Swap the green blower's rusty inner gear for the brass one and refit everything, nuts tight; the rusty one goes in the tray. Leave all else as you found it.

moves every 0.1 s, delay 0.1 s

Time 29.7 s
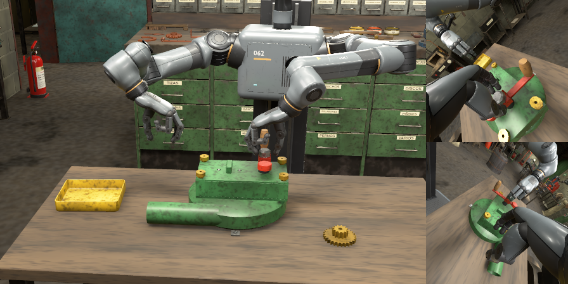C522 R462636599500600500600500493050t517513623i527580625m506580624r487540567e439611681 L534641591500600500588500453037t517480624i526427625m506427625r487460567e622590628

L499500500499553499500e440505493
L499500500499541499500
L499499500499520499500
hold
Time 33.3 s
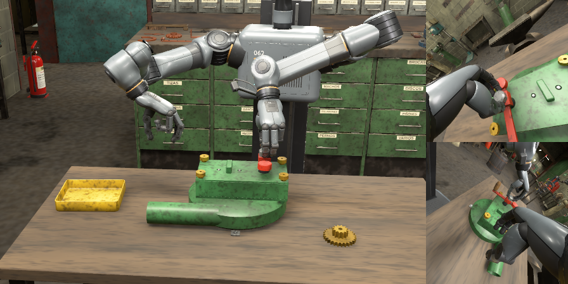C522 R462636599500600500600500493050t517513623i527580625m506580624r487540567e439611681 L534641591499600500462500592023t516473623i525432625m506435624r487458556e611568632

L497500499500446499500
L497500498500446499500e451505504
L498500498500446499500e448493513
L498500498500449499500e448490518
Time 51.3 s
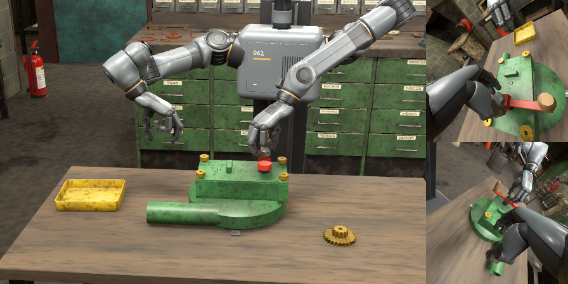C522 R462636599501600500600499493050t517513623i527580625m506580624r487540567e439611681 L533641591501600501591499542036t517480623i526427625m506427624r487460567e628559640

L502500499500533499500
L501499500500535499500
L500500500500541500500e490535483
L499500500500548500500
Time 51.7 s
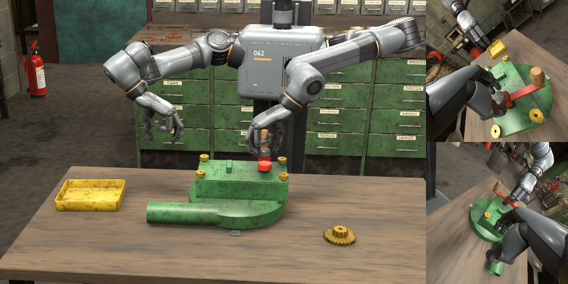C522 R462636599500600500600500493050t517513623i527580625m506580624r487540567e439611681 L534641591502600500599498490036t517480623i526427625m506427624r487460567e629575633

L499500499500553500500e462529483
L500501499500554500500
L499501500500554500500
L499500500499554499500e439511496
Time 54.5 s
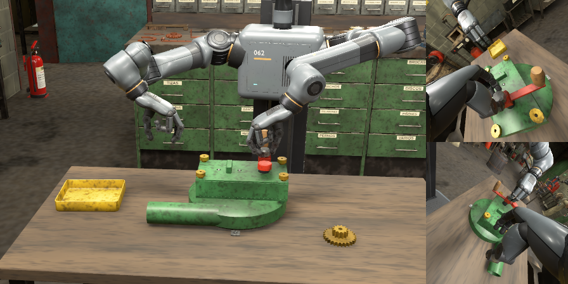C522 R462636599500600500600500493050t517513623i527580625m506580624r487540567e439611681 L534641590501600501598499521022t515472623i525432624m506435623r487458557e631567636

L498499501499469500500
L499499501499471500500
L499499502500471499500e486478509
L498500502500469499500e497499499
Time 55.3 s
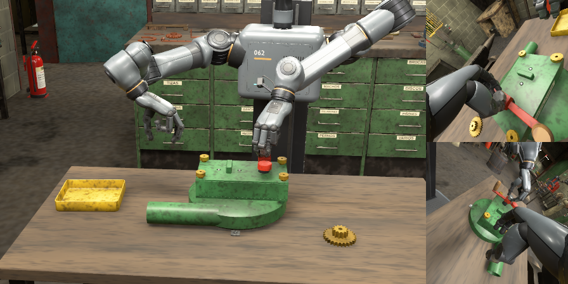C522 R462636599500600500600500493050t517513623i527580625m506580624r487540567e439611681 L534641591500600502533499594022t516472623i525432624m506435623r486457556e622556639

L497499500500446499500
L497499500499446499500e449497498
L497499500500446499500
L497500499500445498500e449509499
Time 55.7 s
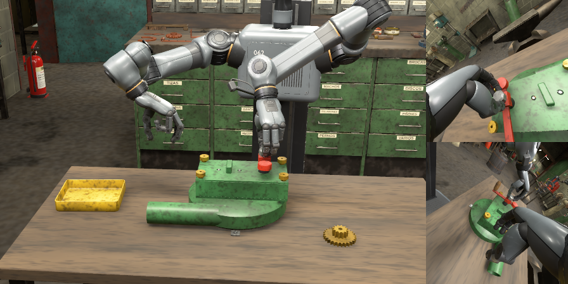C522 R462636599500600500600500493050t517513623i527580625m506580624r487540567e439611681 L533641591498600501454498589022t517472623i525432625m506435623r486457556e603555638

L498500499500446498500e450511502
L498500499500446499500e453513504
L498500498500446499500
L498499498500457499500e467517503
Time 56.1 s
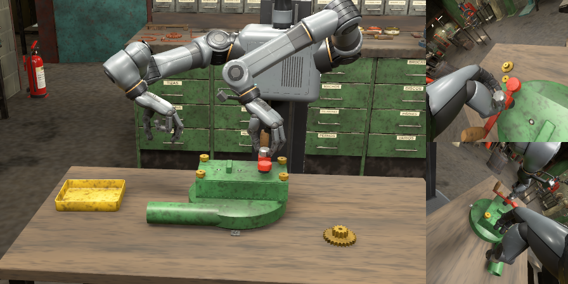C522 R462636599500600500600500493050t517513623i527580625m506580624r487540567e439611681 L533641591498600500404498527022t517472623i525432625m506435623r486457556e584561638

L499498499500477499500e479505506
L499496499
L499493499
L499492499
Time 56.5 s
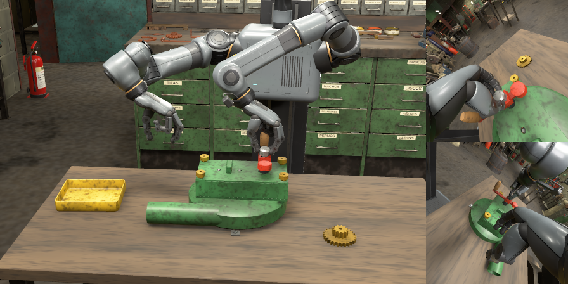C522 R462636599500600500600500493050t517513623i527580625m506580624r487540567e439611681 L533640591499600500400499507022t518471623i525431625m506435624r486457556e579562640

L500492499i498521493
L500494499t504471488i498518494m500511495
L500496500t503476492i499515496m500509497
Lt503474490i499516495
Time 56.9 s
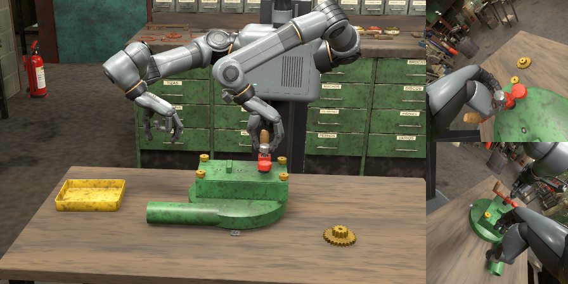C522 R462636599501600500600499493050t517513623i527580625m506580624r487540567e439611681 L532638590499600500400499507022t518472623i525431625m506435624r486457556e579561640

Lt504471488i498518494m500511495
Lt504467486i498520493m500514494
Lt504466486i498521493
Lt504466485
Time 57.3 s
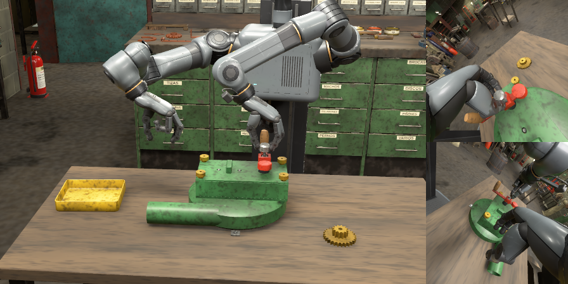C522 R462636599501600500600499493050t517513623i527580625m506580624r487540567e439611681 L533637591499600500400499508022t518471623i525431625m506435624r486457556e579561640

hold
hold
L501500501
hold
L501499500
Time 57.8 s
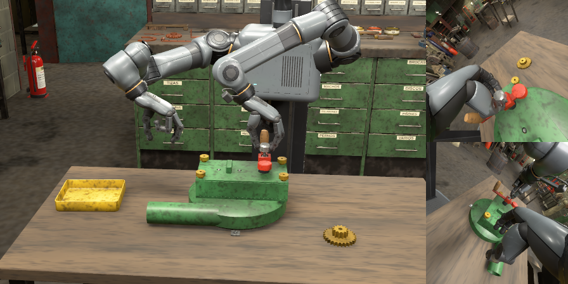C522 R462636599501600500600499493050t517513623i527580625m506580624r487540567e439611681 L533638591499600500400499508022t518471623i525431625m506435624r486457556e580561640

hold
hold
R510500499 L503490499500503500500
R520500498 L508484497500508500500
R529500497 L521494492500521500500e526481502
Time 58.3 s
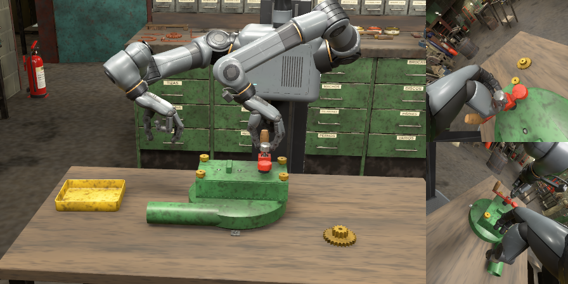C522 R465636599501600500600499493050t517513623i527580625m506580624r487540567e439612681 L534635590499600500401499511022t518471623i525431625m506435624r486457556e582559640

R534500497 L535510486500534500500e542480499
R539500496 L542520482500541500500e554483498
R542500494 L544525482500544500500e559489499
R542501495 L544527483500545500500e561495501
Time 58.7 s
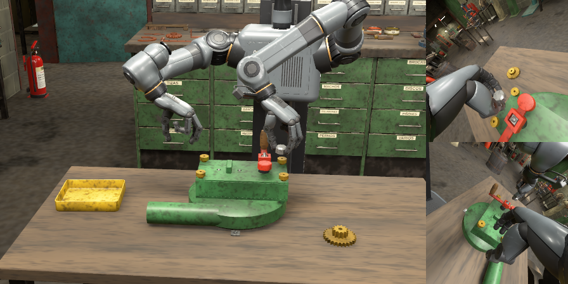C522 R480636597500600500600500493050t517513623i527580625m506580624r487540567e442614677 L548640584500600500419500558022t518471623i525431625m506435624r486457556e603552640

R543501495500499500500 L543527483500545501500e569508500
R542500495 L542527484501545501500e580528499
R543500495 L543528483500545501500e583541504
R543500495 L544527482499545501500e574543513
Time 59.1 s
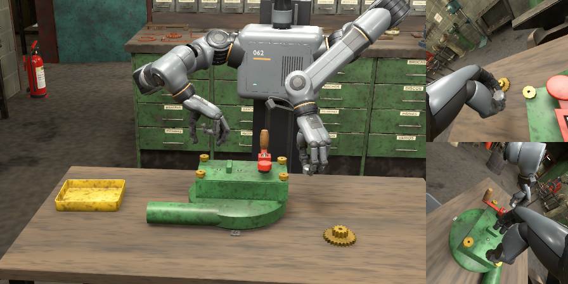C522 R498637595500600501600500494050t517513623i527580625m506580624r487540567e448615671 L567651577500600502474498596022t518471623i525431625m506435624r486457556e635562641

R541501496 L544526482499544500500e558535518
R536501497 L540523484499540500500e538526516
R532500497 L535521485500536501500e521513511
R528501497 L530519486500531501500e504501503
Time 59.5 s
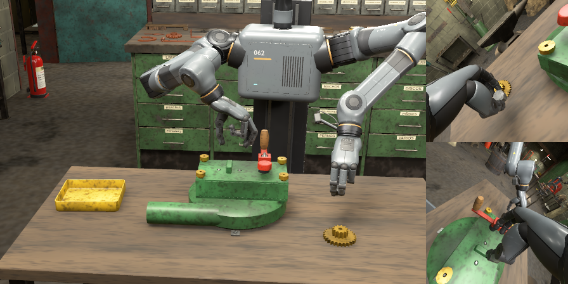C522 R516637594500600501600500494050t517513623i527580625m506580624r487540567e454616665 L585663570501600502536498593022t518471623i525431625m506435624r486457556e653572648

R521500497 L524514488499523501500e495495498
R515501498 L519511491499517500500e495499496
R513500499 L516511493499515499500e501510496
R513500499 L515512494499516499500e508523497
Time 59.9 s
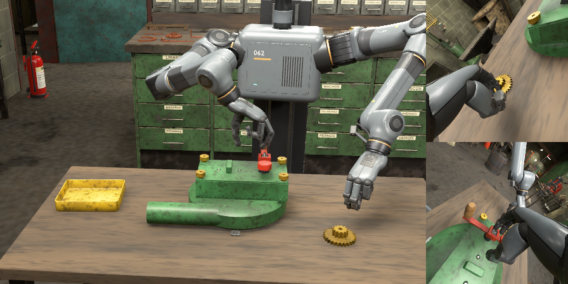C522 R525637592500600501600500494050t517513623i527580625m506580624r487540567e458616662 L595669566501600501565499576022t518471623i525431625m506435624r486457556e652573646

R515500499 L515515494500515500500
R519500498 L512522496500513500500
R518500498 L507524497500509500500
R510500499 L503518499
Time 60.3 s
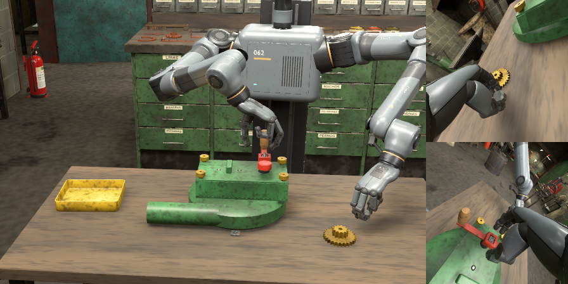C522 R532637592500600501600500494050t517513623i527580625m506580624r487540567e462616660 L600677564501600501579499562022t518471623i525431625m506435624r486457556e654585645

L501511500
L500507501
L500505500
L500503500
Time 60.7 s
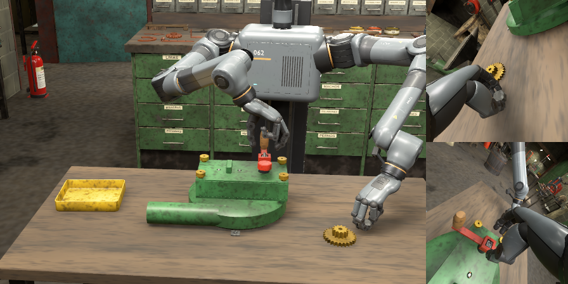C522 R533637592500600501600500494050t517513623i527580625m506580624r487540567e462616659 L601682563501600501580499560022t518471623i525431625m506435624r486457556e654587644

hold
hold
R499508500500499500500 Lt503471489i499518494m500512495
R499516500500498499500 L500500501500501500500t501488496i499508498m500505498
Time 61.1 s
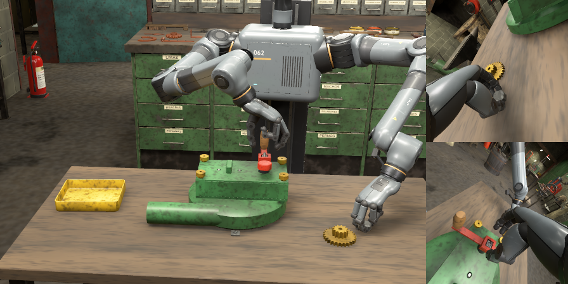C522 R533637592500600500600500494050t517513623i527580625m506580624r487540567e462617659 L601683563501600501580499560022t518471623i525431625m506435624r486457556e654587644

R500520500 Lt500501500i500499500m500499500
R500519500
R500515500 Lt500501500i500498500m500499500
R501510500 Lt500501500i500498500m500498500
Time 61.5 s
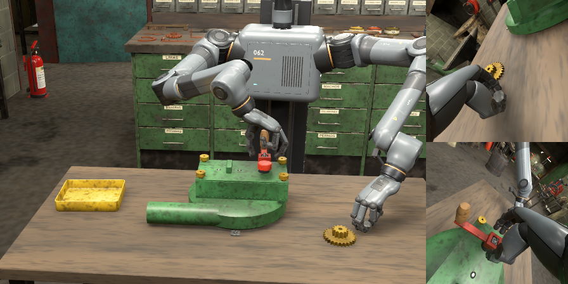C522 R533646591501600501600499495050t517513623i527580625m506580624r487540567e462620661 L601683563501600501580499559026t517474623i526430625m506433624r486457556e654588644

Lt500504500i500496500m500496500
Lt500511500i501491500m500489500r500501504
Li501494500m500491500r500501505
R499500501 Lt500507500r500501505
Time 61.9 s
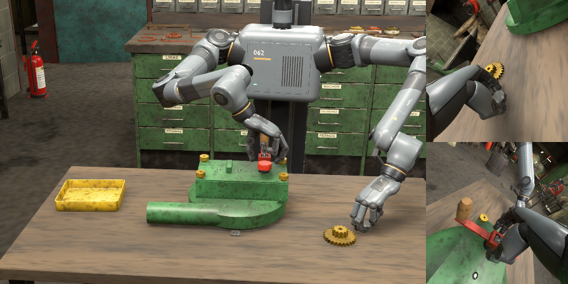C522 R534648591501600501600499495050t517513623i527580625m506580624r487540567e462621661 L601683563501600501580499559040t517480623i526423625m506426624r487457558e654588644

Lr500501505
R500500500t500504500i500497500m500498500 L500498500r500501505
Rt500506500i500495500m500495500 L500491500r500501504
L499482500
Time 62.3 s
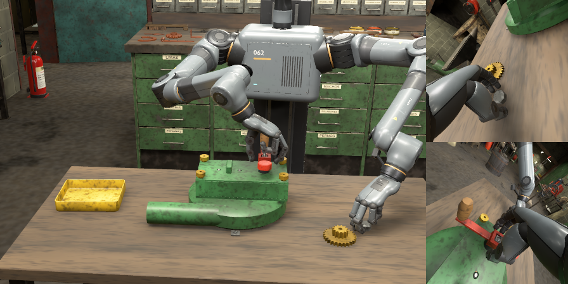C522 R533648591501600501600499495047t517515623i526579625m506579624r487540567e462621661 L601682563501600501580499559047t517485623i526422625m506422624r487459565e654587644

Rt500504500i500495500m500495500 L496472501500503500500r500501501
Rt500504500i499495500m500495500 L492464502500509500500e502488505
Ri499495500m500495500 L482461505500520500500e497491500
Rt500503500i499494500m500495500 L472458506500530500500
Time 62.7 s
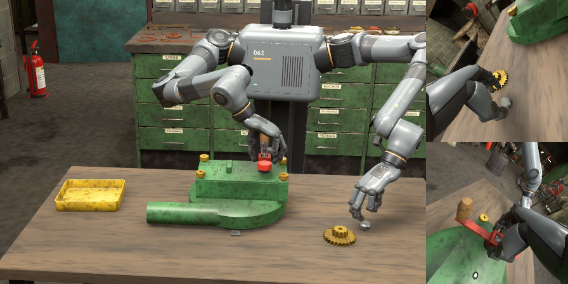C522 R534648592501600501600499495035t517520623i526572625m506572624r487540567e462621661 L598669564501600501586499551047t517485623i526422625m506422624r487460566e655583646

Rt500504500i499494500m500495500 L467459508500535500500
Rt500499500i500499500m500498500 L466461508500537500500
Rt502521495i499490497m500491497r500500499 L466462508501536500500
Rt505542483i498479493m500482492r500500497 L468464508501534500500e468498480
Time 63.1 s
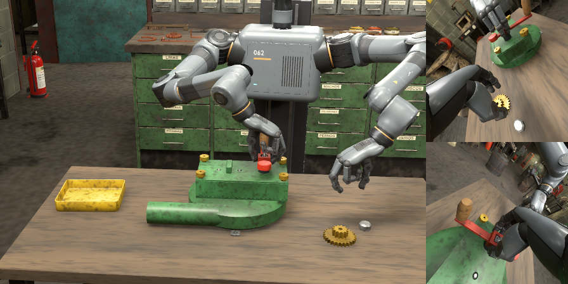C522 R534648592501600501600499495032t517521624i526569625m506569625r487540567e462621661 L584652567501600500600499501047t517485623i526422625m506422624r487460566e647583639

Rt508555469i498471488m500474487 L474471506500527500500e471496484
Rm500474487r500500497 L481479504500520500500e476496489
Rt508553469i497469487m500472486r500500497 L491489503501511500500e485498493
Rr500500497 L498496501e495499498
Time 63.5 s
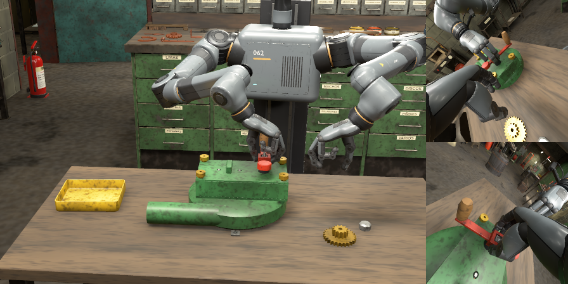C522 R533648592501600501600499495027t516525623i525568625m506568624r487540563e462621661 L574640569501600500594499465047t517485623i526422625m506422624r487460566e637582634

Rr500500497 L500500500e500502500
hold
Rr500501497
hold
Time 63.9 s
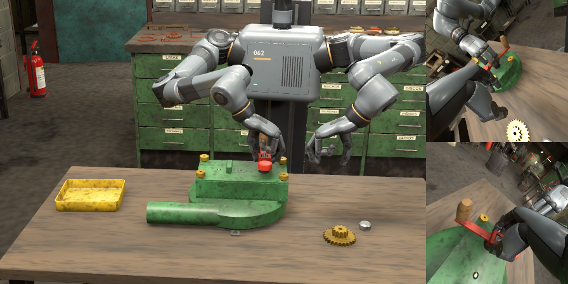C522 R533648592501600501600499495027t516525623i525568625m506568624r487541560e462621661 L574640570501600500593499464047t517485623i526422625m506422624r487460566e637582634

hold
Rr500501498
R501499499 L500501499
hold
hold
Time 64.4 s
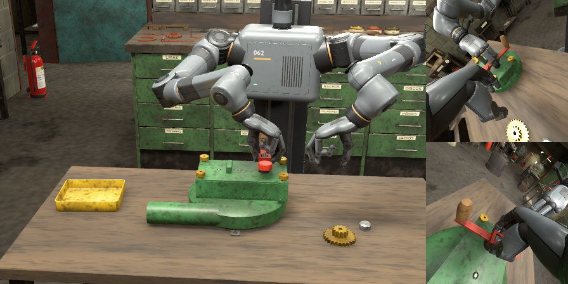C522 R534648592501600501600499495027t516525623i525568625m506568624r486542556e462621661 L574640569501600501593499464047t517485623i526422625m506422624r487460566e636582634

hold
R500497499502500500500 Lt500495501i499505500m500504501
R500494499504500500500
R500491499505500500500 Lt500495500i499506499m500505500
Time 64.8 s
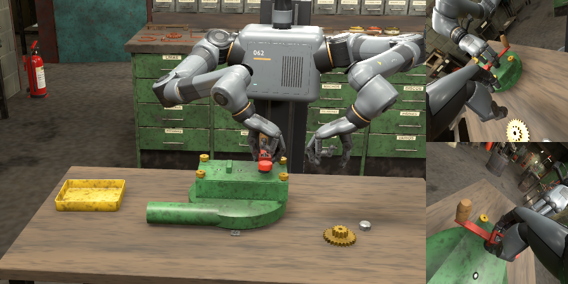C522 R534647592501600504600499495027t516525623i525568625m506568624r486542556e463620660 L574640569501600501593499464040t517482624i526425625m506425625r487460566e636582634

R500489499505500500500 L499499501500501500500t500499500i500501500m500501500
R500485499 L494500503500505500500t500491498i500505499m500505498r500500499
R500481500 L486501504499511500500t500499500i500501500m500502500r500500501
R499475500t510553468m500471485r500501500 L478502506500517500500t500492498i500504499m500504499r500500499
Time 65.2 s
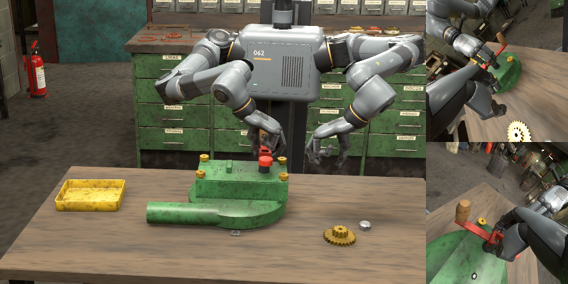C522 R534642591501600508600500496027t515525623i525568625m506568624r486542556e465617658 L571641570501600500590499457030t517476623i526430624m506429624r487460566e634583632

R496473502 L472501508500521500500t501482496i499509499m500509498r500500498
R482480508 L467502510500526500500t500502501i500499501m500499501r500500501e459506489
R468489514501501500500e476497515 L464502510500528500500m500497501r500500501e451505490
R457499517e471502522 L465502510500527500500
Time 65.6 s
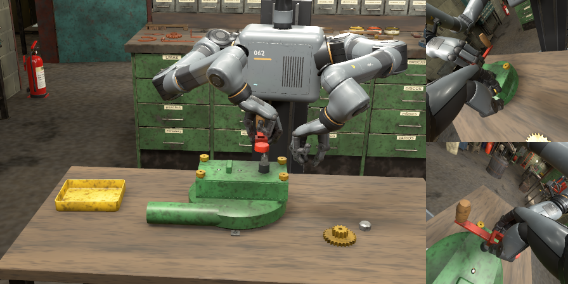C522 R526634594501600508600500495027t516525623i525568625m506568624r486543556e460614660 L558642573500600500568500427026t517473623i526431625m506431624r487460566e616586627

R454505518500501499500e470505526 L469501509499523500500i500498500
R455509519500501500500 L476501507499518500500
R457508519501501500500 L484501505500514500500
R456508519501501500500 L492501503500508500500
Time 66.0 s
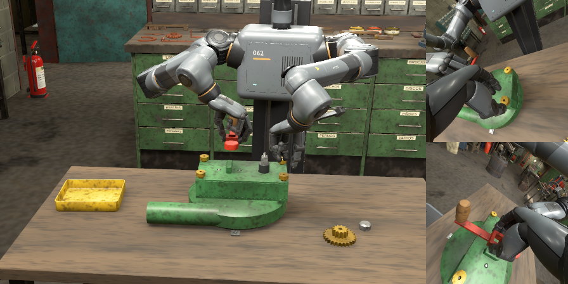C522 R506637602502600508600499493027t516525623i525568625m506568624r486543556e447617673 L546642576500600500544500410032t517478624i526429625m506429624r487460566e599589626

R455509518501501500500
R456513518
R459518517501501501500
R463525516
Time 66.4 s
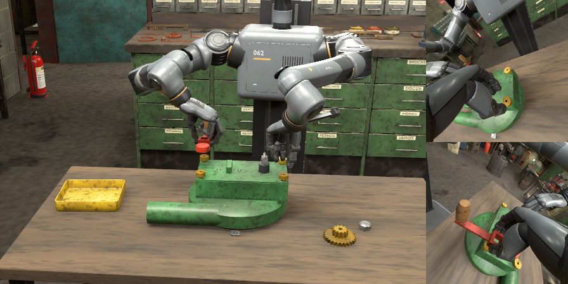C522 R487644609501600508600499492027t516525623i525568625m506568624r486543556e438619685 L546643576500600500542500409032t517478624i526429625m506429624r487460566e598589627

R467531514501501500500
R472537512
R477540509t511553468i497468486
R480543508e498509515
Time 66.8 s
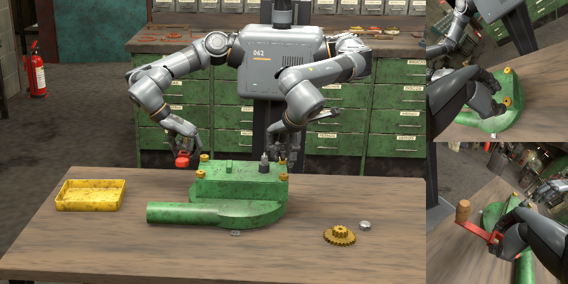C522 R474660614502600508600499491027t516525623i525568625m506568624r486543556e435623695 L546643576500600500542500409032t517478624i526429625m506429624r487460566e598589627

R482543507500501501500e499509512
R487539506e501510509
R494532504e503510504
R498522501e503507501
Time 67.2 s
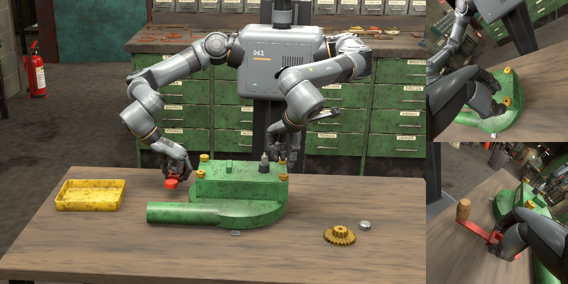C522 R468678616501600508599499490027t518525623i525568625m506568624r486543556e436628699 L546642576500600500542500409032t517478624i526429625m506429624r487460566e598589627

R500513501
R501508500
R501505500
R500502500
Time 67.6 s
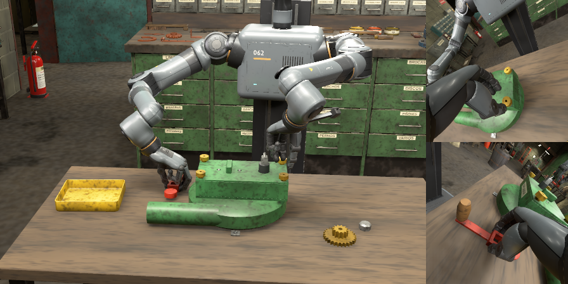C522 R468683616501600508599500490027t518525623i525568625m506568624r486543556e436629699 L546643576500600500542500409032t517478624i526429625m506429624r487460566e598589627

hold
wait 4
R501498501 L500499501
hold
hold
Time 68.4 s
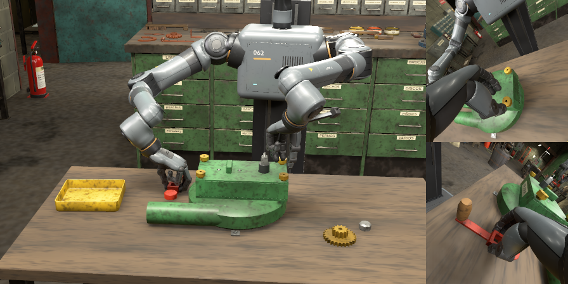C522 R468683617501600508599500490027t518525623i525568625m506568624r486543556e436630699 L546643576500600500542500409032t517478624i526429625m506429624r487460566e598589627

hold
R500499500t504531489i499483495m500485494
Rt499500500i500499500m500499500
Rt500499500i500501500m500501500
Rt500499500i500502500m500502500
Rt500500499i500502500m500502500
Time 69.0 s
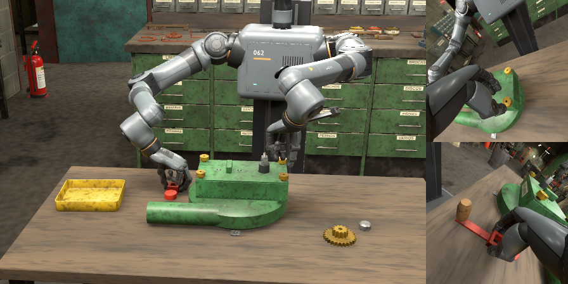C522 R468683617501600508599500490032t517521624i526570625m506570625r486543556e436630699 L546642577500600500542500409032t517478624i526429625m506429624r487460566e598589627

R501499501t500499500i500503500m500502500
R501499501t500493500i501507500m500508500r500498504
R500497500t500489500i501510500m500511500r500497506
R500490500t500492500i501507500m500508500r500497507
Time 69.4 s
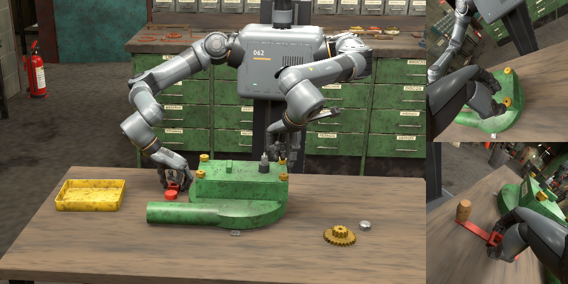C522 R468682617501600508599500490045t517515624i526577625m506577625r487541560e436629699 L546642577500600500542500409032t517478624i526429625m506429624r487460566e598589627

R500481500500501500500t500497500m500503500r500499506
R501471498500506500500t500501500r500500504
R503464495500513500500
R506464489499528500500r500500502
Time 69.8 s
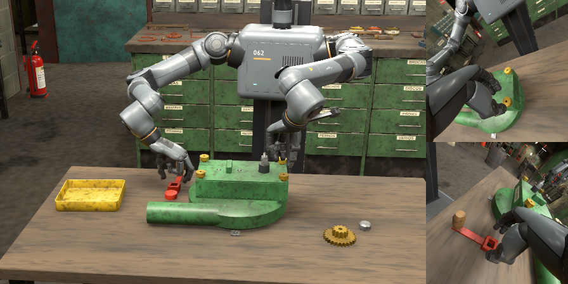C522 R469670615502600508598500480051t517513623i527580625m506580625r487540566e434625700 L546642577500600500542500409032t517478624i526429625m506429624r487460566e598589627

R510468484499542500500r500500501
R511474482499548500500
R511479482499549501500
R512483481499549501500
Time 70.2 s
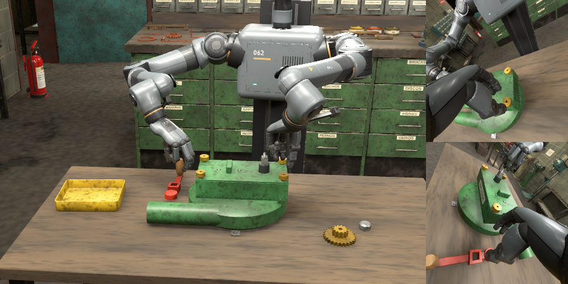C522 R473659608504600505563501423051t517513623i527580625m506580625r487540567e431620708 L546642577500600500542500409032t517478624i526429625m506429624r487460566e598589627

R513484481498549501500
R512485481498549501500
R512486480499549501500
R512487479499549502500
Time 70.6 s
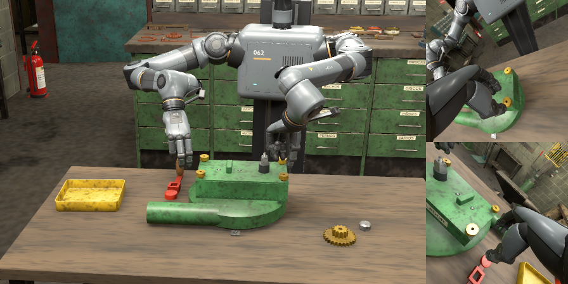C522 R478652600505600501495501400051t517513623i527580625m506580625r487540567e433622701 L546642577500600500542500409032t517478624i526429625m506429624r487460566e598589627

R512489480500550502500
R512490480500550502500
R512490480501549502500
R512491482501544502500e540499447
